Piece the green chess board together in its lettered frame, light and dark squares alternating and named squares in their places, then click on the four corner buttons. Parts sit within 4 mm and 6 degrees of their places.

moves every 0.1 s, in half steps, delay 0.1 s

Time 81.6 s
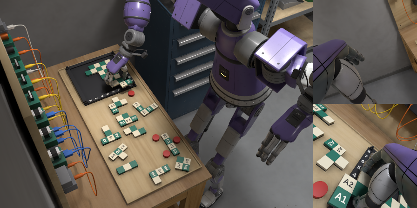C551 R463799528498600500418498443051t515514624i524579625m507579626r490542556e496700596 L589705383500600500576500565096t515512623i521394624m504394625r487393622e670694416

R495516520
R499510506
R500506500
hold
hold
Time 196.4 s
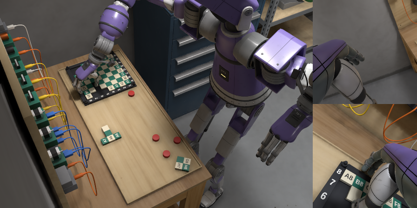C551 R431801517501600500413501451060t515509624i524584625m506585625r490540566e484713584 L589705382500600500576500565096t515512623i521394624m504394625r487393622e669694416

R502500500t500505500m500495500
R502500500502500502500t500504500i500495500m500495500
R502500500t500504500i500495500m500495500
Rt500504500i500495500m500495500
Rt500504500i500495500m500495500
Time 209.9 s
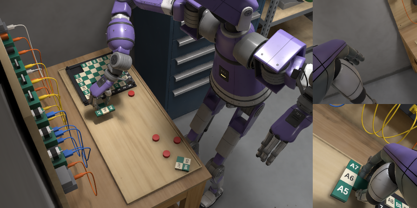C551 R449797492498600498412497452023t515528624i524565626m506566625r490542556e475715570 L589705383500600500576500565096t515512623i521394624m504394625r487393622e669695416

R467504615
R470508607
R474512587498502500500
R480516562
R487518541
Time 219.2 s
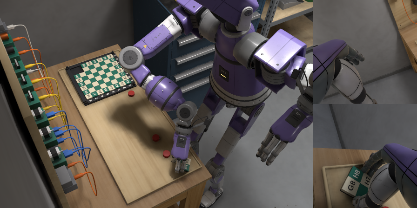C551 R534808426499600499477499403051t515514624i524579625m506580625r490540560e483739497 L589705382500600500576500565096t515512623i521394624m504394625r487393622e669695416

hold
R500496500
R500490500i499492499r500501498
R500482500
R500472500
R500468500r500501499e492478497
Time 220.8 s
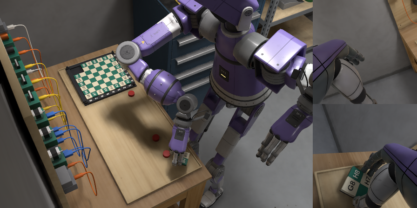C551 R529799431499600499463499407051t515514624i524579625m506579625r490543556e480735501 L589705382500600500576500565096t515512623i521394624m504394625r487393622e669695416

R420492584500562500500e471506565
R409492593500568500500e472506577
R404496596500568500500e475508583
R404500598502568500500e480504586
R404502598502568500500e484500587
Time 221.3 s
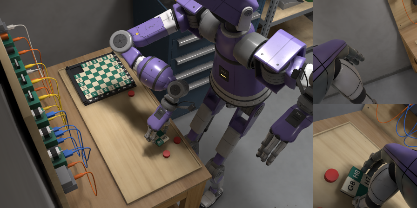C551 R505797455500600499417499444051t515514624i524579625m506579625r490543556e473737522 L589705382500600500576500565096t515512623i521394624m504394625r487393622e669695416

R404500598500568500500e488494589
R404502600502570500500e492492590
R404500598502568500500e497488586
R402500600502570500500e501482587
R404502600500570500500e505480581
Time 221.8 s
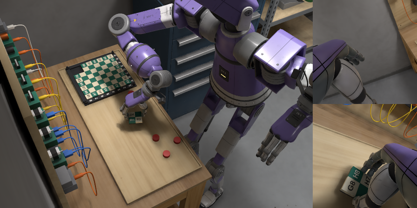C551 R481797481500600499400500503051t515514624i524579625m506579625r490543556e471734545 L589706382500600500576500565096t515512623i521394624m504394625r487393622e669695416

R402500600500570502500e508474576
R402502600502570502500e509474570
R406500596500568500500e510476560
R404500600500568500500e513476554
R404500598500566500500e512478544
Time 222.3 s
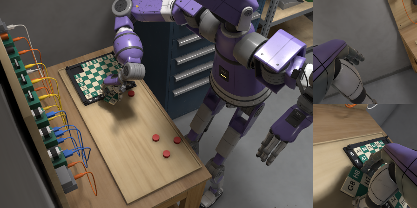C551 R455798507499600499421500562051t515514624i524579625m506579625r490543556e474727563 L589706382500600500576500565096t515512623i521394624m504394625r487393622e669695416

R404498596502562502500e510480534
R404500598502550502500e510482532
R404498596500534502500t502515498m500493499
R404498598500518502500
R408502597500506500500
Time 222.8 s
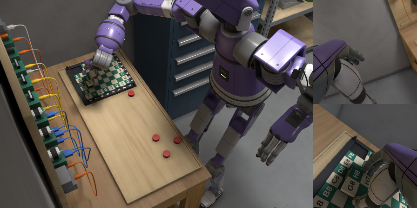C551 R430797533498600500451499587051t516514624i524579625m506579625r490543556e477722572 L589705382500600500576500565096t515512623i521394624m504394625r487393622e669695416

R416508588
R425512577
R449516552
R467518532
R486516512
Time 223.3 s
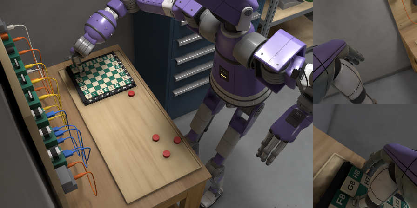C551 R414801551499600499452500588051t516514624i524579625m506579625r490543556e479722575 L589705383500600500576500565096t515512623i521394624m504394625r487393622e669695416

R496510503
R500506498500500502500
hold
hold
hold
R500502498500498500500
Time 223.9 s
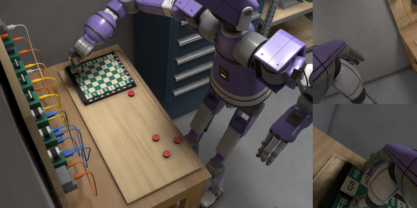C551 R413802551498600500452499588051t516514624i524579625m506579625r490543556e479723574 L589705382500600500576500565096t515512623i521394624m504394625r487393622e669695416

R500504498
R500506500500498500500
R500508500
R504506499
R506502499
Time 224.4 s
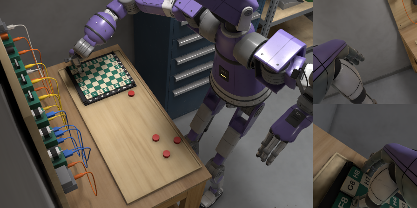C551 R413804551498600499451500587051t516514624i524579625m506579625r490543556e479723574 L589705382500600500576500565096t515512623i521394624m504394625r487393622e669695416

hold
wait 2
R502500500
Rt500515498
R502500500
hold
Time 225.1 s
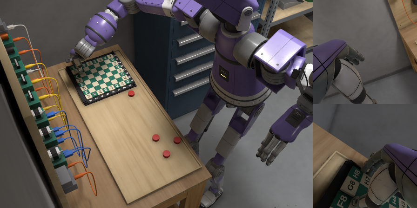C551 R414804551498600499451500587051t516514624i524579625m506579625r490543556e479723575 L589705382500600500576500565096t515512623i521394624m504394625r487393622e669695416

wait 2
Rt500508500i500496500m500497500
Rt501500500i500500501m500499500
Rt500499500i500501500m500501500
Rt500499500i500501500m500502500
Rt500498500i500502500m500502500
Rt500498500i500503500m500503500
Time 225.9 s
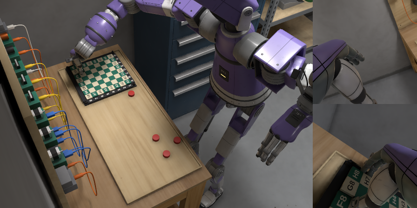C551 R414804551498600499451500587055t516511625i524581626m506582626r490543556e479723575 L589705382500600500576500565096t515512623i521394624m504394625r487393622e669695416

Rt499496500i500504500m500504500r500499504
Rt499497500r500497506
Rr500498508
hold
Rr500500504
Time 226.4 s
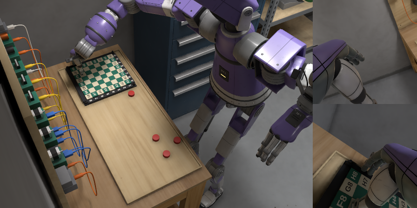C551 R414804551498600499451500587062t515508625i524585626m506585626r490540563e479723575 L589705382500600500576500565096t515512623i521394624m504394625r487393622e669695416

hold
R500498500
R500494500r500500501
R500494500
R500496500
hold
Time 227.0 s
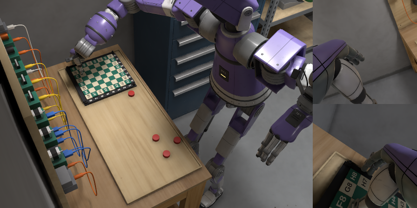C551 R414803551498600499451500587062t515508625i524585626m506585626r490540566e479723575 L589705382500600500576500565096t515512623i521394624m504394625r487393622e669695416

hold
hold
R502494500t500505500i500496500m500494500
R503488496500496500500t500511500i500490500m500489500
R510482487500484500500t500511500i500489500m500488500
R517480478500472498500t500509500i500495500m500494500
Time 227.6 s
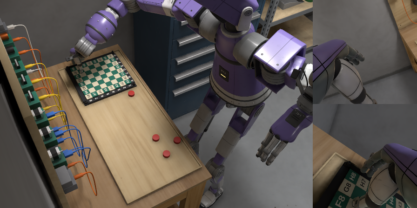C551 R415800550498600499447499585045t515516625i524577626m506576626r490540566e480722577 L589705382500600500576500565096t515512623i521394624m504394625r487393622e669695416

R529480466500458498500t500503500i500496500m500497500
R538484457500444500500t500499500
R547492452500434500500t500503499i499495499m500496499r500500499
R551498452500432500500t500502500i500499500m500499500r500500501
R550500454500432500500r500500501
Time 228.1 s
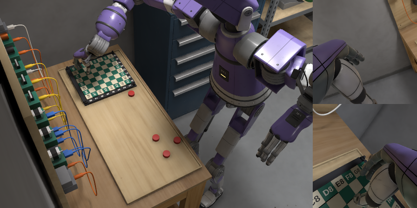C551 R424797540499600499415499553036t515520624i524571625m506571625r490540566e484718583 L589705382500600500576500565096t515512623i521394624m504394625r487393622e669695416

R552502457500430498500i500501500r500500501
R554502459500432498500
R555500463498432500500
R557500465498432500500
R557500467500432498500
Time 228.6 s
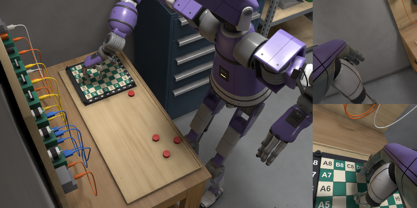C551 R440797528499600499401499486036t515521625i524572625m506572626r490540567e491711592 L589705382500600500576500565096t515512623i521394624m504394625r487393622e669695416

R559500469500432498500
R558500473498432500500e521486521
R561500478498432500500
R563500478500432500500
R563500482500432500500
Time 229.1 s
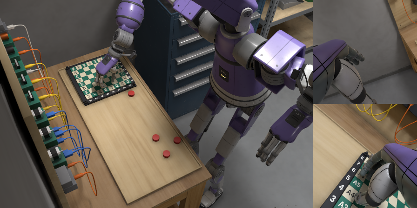C551 R456797521499600500428500430036t515521625i524572625m506572626r490540567e496707596 L589705383500600500576500565096t515512623i521394624m504394625r487393622e669695416

R563504484500432498500
R560506488500438498500
R560510490500440498500
R556512491500444500500
R553514493500446500500
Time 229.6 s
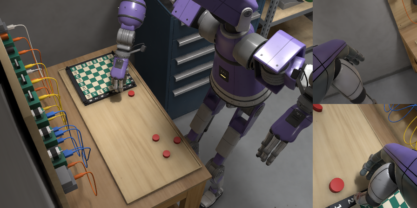C551 R472799518500600500477500403036t515521625i524572625m506572626r490540567e495704595 L589705382500600500576500565096t515512623i521394624m504394625r487393622e669695416

R547514496500456498500
R533510496498470498500
R516506498498482500500
hold
hold
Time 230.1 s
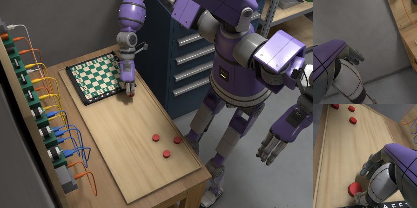C551 R479801517500600499502499400036t515521625i524572625m506572626r490540567e494705594 L589705382500600500576500565096t515512623i521394624m504394625r487393622e669695416

R500500500
hold
R500502500
R500512500
R500524500498500500500
R500528500
R500526502
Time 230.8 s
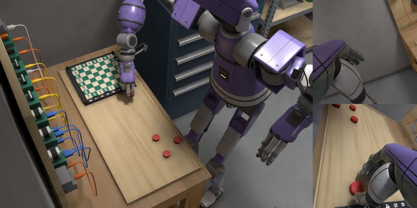C551 R479804517500600498502498400036t515521625i524572625m506572626r490540567e493708594 L589705382500600500576500565096t515512623i521394624m504394625r487393622e669695416

R500522502
R500518500
R500510500
hold
Rt499499500
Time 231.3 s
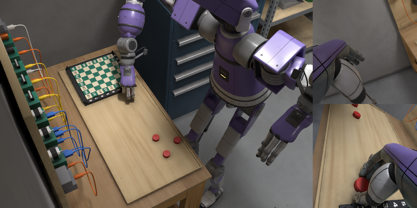C551 R479809517500600498502498400035t516522625i524572625m506572626r490540567e492710593 L589705382500600500576500565096t515512623i521394624m504394625r487393622e669695416

hold
Rt499503500i500497500m500496500
Rt500505500i500495500m500494500
Rt500505500i500495500
Rt500505500i500495500m500494500
Rt500500499i500495500m500499500
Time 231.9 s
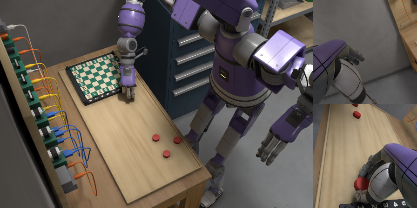C551 R479809517500600498502498400026t515526625i524567626m506567626r490540567e492710593 L589705382500600500576500565096t515512623i521394624m504394625r487393622e669695416

Rt500505499i500498500m500498499r500500499
Rt501511497i499497499m500496498r500500497
Rt501516496i499495498m500493497
Rr500500497
Ri499493498m499492498r500500497
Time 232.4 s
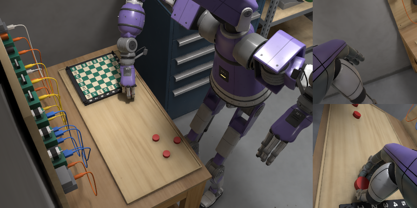C551 R479809517500600498502498400022t515529624i524566625m507565625r490540564e492710593 L589705382500600500576500565096t515512623i521394624m504394625r487393622e669695416

Rm499493498r500500497
Rr500500497
Ri499493498r500500497
R500498500
R500494500r500501497
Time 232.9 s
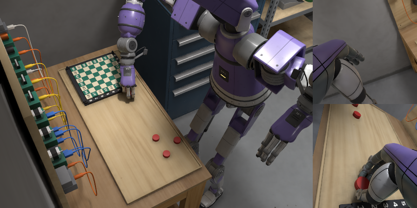C551 R479808517500600498502498400022t515529624i523566625m506565625r490540559e492710593 L589705382500600500576500565096t515512623i521394624m504394625r487393622e669695416

R500486500
R500474500
R500468500r500501499
R500470500
R500476500
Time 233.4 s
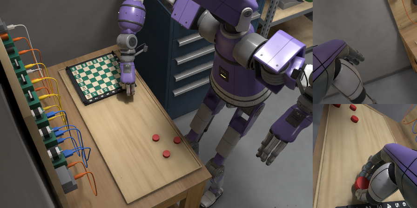C551 R479802517500600498502498400022t515529624i523566625m506565625r490542556e494706594 L589705382500600500576500565096t515512623i521394624m504394625r487393622e669695416

hold
R500496500
hold
hold
R501494506
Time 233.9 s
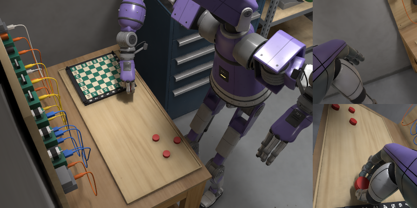C551 R479800517500600498502498400022t515529624i523566625m506565625r490542556e494705595 L589705382500600500576500565096t515512623i521394624m504394625r487393622e669695416

R502486516
R504478531498500498500
R506476543
R510484550499500496500
R508498547499500496500
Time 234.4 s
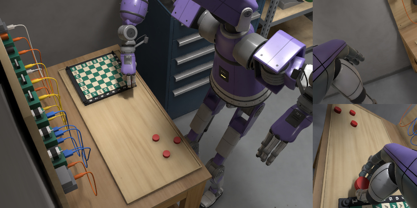C551 R480796524501600498502498400022t515529624i523566625m506565625r490542556e499699597 L589705382500600500576500565096t515512623i521394624m504394625r487393622e669695416

R505512537
R503522525
R502522512
R501518504
R500512500
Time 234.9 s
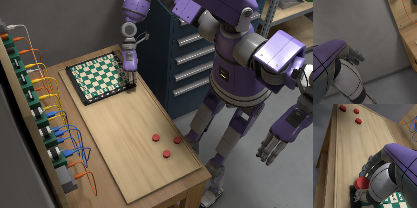C551 R482800531503600497502497400022t515529624i523566625m506565625r490542556e503699600 L589705382500600500576500565096t515512623i521394624m504394625r487393622e669695416

hold
hold
hold
R500502500498500498500
R500504500497500496500
R500508500
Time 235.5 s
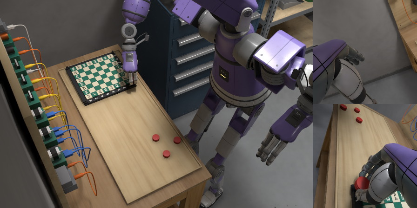C551 R482801531504600496502496400022t515529624i523566625m506565625r490542556e502701600 L589705382500600500576500565096t515512623i521394624m504394625r487393622e669695416

R500508500
R500506500
hold
hold
R500506500
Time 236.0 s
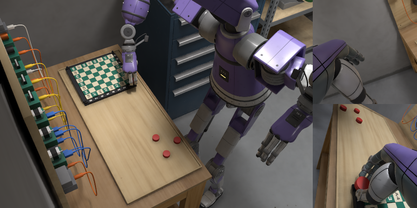C551 R482802531505600495502495400022t515529624i523566625m506564625r490542556e502701600 L589705382500600500576500565096t515512623i521394624m504394625r487393622e669695416

R500510500
R500510502
R500508502
hold
R502504500
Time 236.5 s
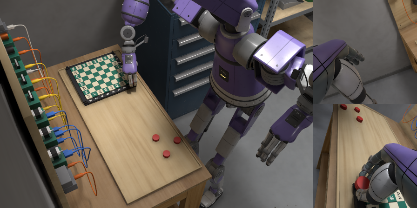C551 R482804531505600495502495400021t515529624i523566625m506565625r490542556e501703600 L589705382500600500576500565096t515512623i521394624m504394625r487393622e669695416

hold
hold
R502496502
R502492502
R502490500
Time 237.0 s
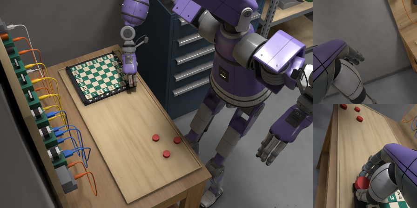C551 R482804531505600496502496400022t514529624i523566625m506565626r490542556e501702600 L588705382500600500576500565096t515512623i521394624m504394625r487393622e669695416

R500488498
hold
hold
hold
R502502500t501506499i499496499m500496499
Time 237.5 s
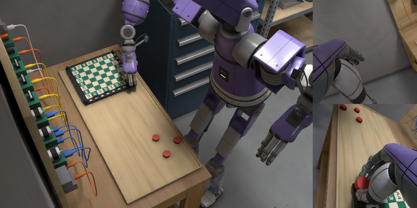C551 R482803531505600496502495400022t514529624i523566625m506565626r490542556e502702600 L588705382500600500576500565096t515512623i521394624m504394625r487393622e669695416

R502508500t499500500i500499500m500499500
Rt500499500i500501500m500501500
R500500500t500499500i500502500m500502500
Rt500499500i500503500m500503500
Rt500498500i500503500m500503500
R500496500t501494499i500505500m500507499r500499504
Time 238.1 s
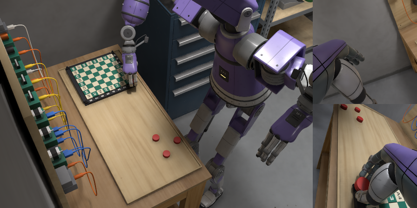C551 R482804531505600495502495400028t514525624i523569625m506567626r490542556e501702600 L589705382500600500576500565096t515512623i521394624m504394625r487393622e669695416

R500490500t501495500r500499505
R500482500r500498506
R500478500m501501500r500499505
R500484500r500499504
Rr500500503
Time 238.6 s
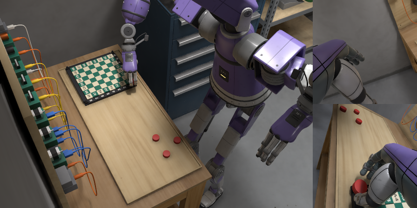C551 R482800531504600496502495400038t515520624i523573625m506574625r490540564e503700600 L589705382500600500576500565096t515512623i521394624m504394625r487393622e669695416

hold
hold
R500498498t501503500m500499500
R499494492t501508499i500497500m500497499r500500499
R499492474500498500500t500502500i500499500m500499500r500500501
R499490449500496500500t500498500
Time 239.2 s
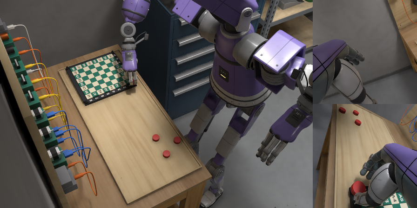C551 R482799530505600496502496400032t515525624i523572625m506572625r490540565e502700600 L589705383500600500576500565096t515512623i521394624m504394625r487393622e669695416

R500492423502496502500r500500501
R503494400502494502500
R513496387500494500500
R520498384502494502500
R525498386502494502500
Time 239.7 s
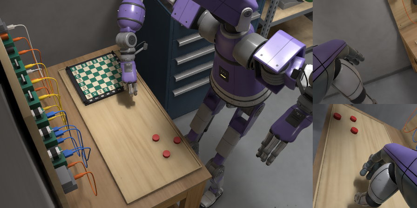C551 R483797509504600497507496400036t515521624i523572625m506572625r490540566e492708593 L589705382500600500576500565096t515512623i521394624m504394625r487393622e669695416

R531498385501494504500e458588436
R541500388501494504500
R547502389501492504500
R556508398502492502500
R562508399500494502500
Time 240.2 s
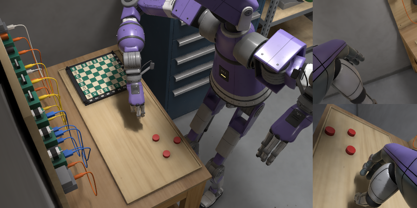C551 R493798476502600499514499401036t515521624i523572625m506572625r490540566e480736570 L589705382500600500576500565096t515512623i521394624m504394625r487393622e669695416

R562512411500494502500
R558512427500494502500
R545510448500496502500e500536437
R528508469
R514504486
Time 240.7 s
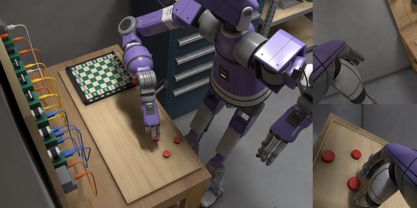C551 R507801457500600500519500402036t515521624i523572625m506572625r490540566e480750551 L589705382500600500576500565096t515512623i521394624m504394625r487393622e669695416

hold
hold
hold
R500512502498498500500
R500524502496498499500
